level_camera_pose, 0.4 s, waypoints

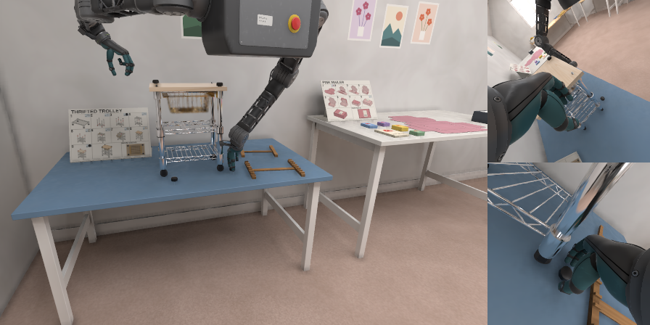R -50 507 1328, 1 100 1, -20 0 98, 44, tips 15 18 125, 24 76 125, 6 76 125, -10 40 66. L -541 51 1270, 1 100 1, -100 1 0, 41, tips 15 -19 125, 23 -75 126, 6 -75 125, -10 -40 66. Base. Camera 529, 1 34 94, 100 -2 0
R487627582501600501480500598044t500500500i500500500m500500500r500500500 L365513568501600501400501500041t500500500i500500500m500500500r500500500 B500500500

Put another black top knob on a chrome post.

R487628582501600501480500598043t499501500i500499500r500500499 L365513568502600501400502500041m500499500
